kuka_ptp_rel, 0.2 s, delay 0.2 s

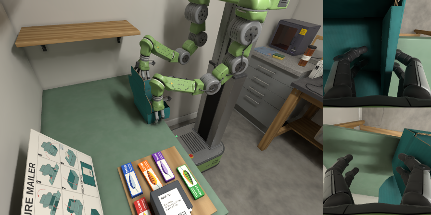R joints -7 -18 55 85 118 144 28, 483 -169 941, 21 -5 -98, -16 98 -9, 105, tips 19 -64 147, 18 57 147, -18 57 147, -18 -57 147. L joints -10 -3 38 71 51 -132 -31, 492 112 836, 1 -4 -100, 1 100 -4, 44, tips 19 30 147, 18 -30 146, -18 -30 147, -18 30 147. Torso joints 738. Base. Camera 831 803 1550, -37 -68 -64, -89 44 4

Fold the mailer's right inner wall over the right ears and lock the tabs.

R: PTP_REL {A1 -0.58, A2 0.62, A3 -1.41, A4 1.44, A5 1.22, A6 0.18, A7 4.60}
R: GRIP(77.1)
R: SET_thumb({thumb_x 0.0, thumb_y 5.5, thumb_z 0.0})
R: SET_index({index_x 0.0, index_y -6.5, index_z 0.0})
R: SET_middle({middle_x 0.0, middle_y -8.4, middle_z 0.1})
R: SET_ring({ring_x 0.0, ring_y 1.7, ring_z 0.0})
L: GRIP(53.5)
